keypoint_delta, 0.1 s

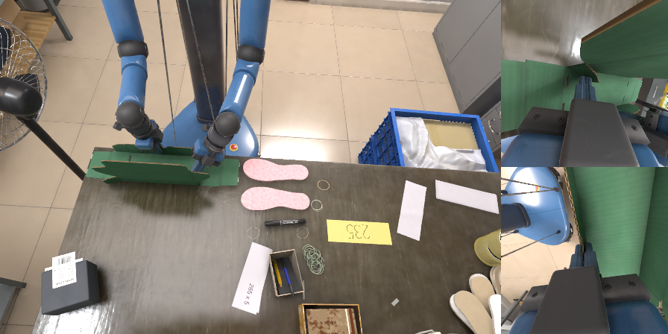R -285 933 565, 12 99 10, -4 10 -99, 7. L -149 932 472, -51 78 -36, -84 -54 3, 0. Base. Camera 973, 4 88 47, 100 -5 0

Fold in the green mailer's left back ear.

R500502500499501494499500507 L485506498501493484510498484 B500500500
